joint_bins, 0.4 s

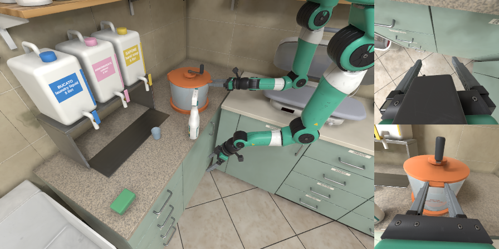R joints -19 -17 111 118 38 65, 398 -202 1077, 94 -25 -24, -26 -97 0, 40. L joints 0 -6 78 0 -43 0, 329 200 828, 48 0 -88, 0 -100 0, 80. Torso joints 456. Base. Camera 319 772 1618, 17 -72 -68, -97 -23 1

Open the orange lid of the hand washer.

128 128 131 131 129 124 111 128 128 128 128 128 128 255 128 128 128 128
